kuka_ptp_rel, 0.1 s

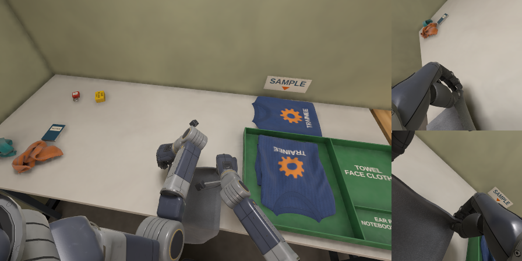R joints 30 9 -69 80 -29 -38 47, 511 -15 81, 30 6 -95, 93 18 31, 0, tips 15 38 125, 20 51 126, 3 49 126, -12 47 122, -28 49 110. L joints -40 31 39 61 -56 -88 93, 510 195 82, 0 -1 -100, -8 -100 1, 0, tips 14 -44 122, 21 -57 125, 4 -57 125, -13 -53 122, -27 -53 109. Torso joints 734. Base. Head 10 50. Camera 111 13 791, 63 11 -77, 17 -98 0

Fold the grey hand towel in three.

R: PTP_REL {A1 0.24, A2 -0.29, A3 -0.03, A4 0.21, A5 -0.13, A6 0.05, A7 -0.24}
L: PTP_REL {A1 -0.18, A2 -0.17, A3 0.02, A4 0.33, A5 0.08, A6 -0.12, A7 -0.03}
SET_base({forward 19.8, left 0.0, turn_left 0.00})
